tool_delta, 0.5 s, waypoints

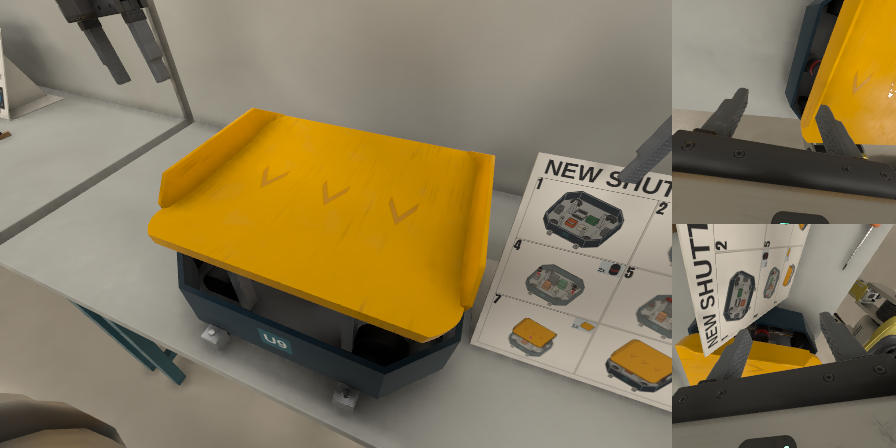R 323 192 226, -21 98 -3, 13 0 -99, 80. L -293 165 483, 16 98 -7, 91 -17 -39, 80. Base. Head 20 45. Camera 484, 0 71 71, 100 0 0

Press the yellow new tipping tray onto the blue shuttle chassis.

R539520496500501500500 L500500500500500500500 B500500500
